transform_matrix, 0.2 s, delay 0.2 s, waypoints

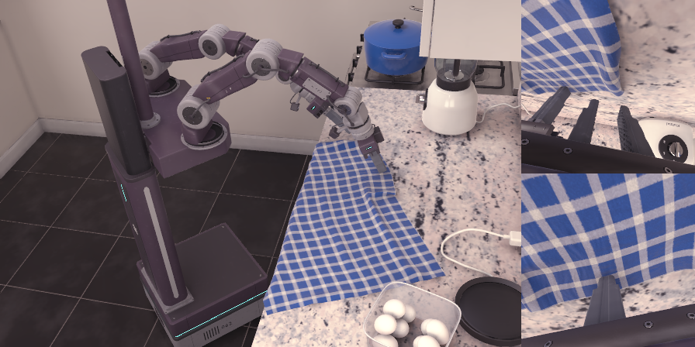R 457 -568 17, 33 -18 -93, 47 88 0, 0. L 468 -405 76, 44 -65 -62, 83 56 0, 30. Camera -449 -1647 1139, 33 71 -62, 87 -49 -10
right matrix: -0.815 0.474 0.332 0.457 0.439 0.880 -0.178 -0.568 -0.377 0.000 -0.926 0.017; gripper: 0.000
left matrix: -0.349 0.825 0.444 0.468 0.509 0.565 -0.650 -0.405 -0.787 -0.001 -0.617 0.076; gripper: 0.030

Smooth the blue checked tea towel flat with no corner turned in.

right matrix: -0.757 0.527 0.387 0.477 0.468 0.850 -0.241 -0.597 -0.456 -0.001 -0.890 0.014
left matrix: -0.348 0.825 0.445 0.469 0.504 0.565 -0.653 -0.405 -0.790 -0.003 -0.613 0.075
